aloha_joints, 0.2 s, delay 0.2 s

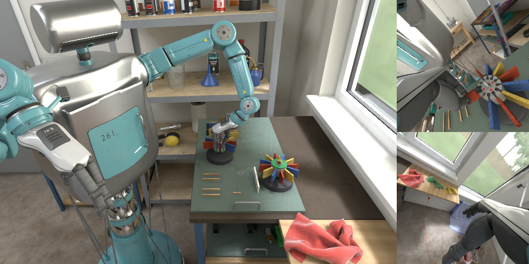R joints 79 57 -31 133 77 -115 59, 390 -267 1218, 0 0 -100, 100 0 0, 96, tips 15 -12 123, 21 106 124, 4 106 125. L joints -53 134 7 102 -26 59 33, 292 353 920, -5 -3 -100, 78 62 -6, 0, tips 16 -38 124, 17 -54 126, 7 -45 63. Torso joints 357. Base. Camera 770 -412 1541, -52 68 -52, 81 58 -6
[-0.932, 2.331, 0.120, 1.779, -0.450, 1.037, 0.576, 0.00, 0.016, -0.038, 0.124, 0.017, -0.054, 0.126, 0.007, -0.045, 0.063, 1.379, 0.997, -0.540, 2.321, 1.347, -2.005, 1.028, 1.00, 0.015, -0.012, 0.123, 0.021, 0.106, 0.124, 0.004, 0.106, 0.125, 0.357, 0.000, 0.000, 0.000]

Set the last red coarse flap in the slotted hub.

[-1.008, 2.335, 0.147, 1.744, -0.447, 1.008, 0.556, 0.00, 0.018, -0.042, 0.123, 0.018, -0.048, 0.124, 0.007, -0.045, 0.063, 1.379, 0.997, -0.540, 2.322, 1.347, -2.005, 1.028, 1.00, 0.015, -0.012, 0.123, 0.021, 0.106, 0.124, 0.004, 0.106, 0.125, 0.357, 0.000, 0.000, 0.000]
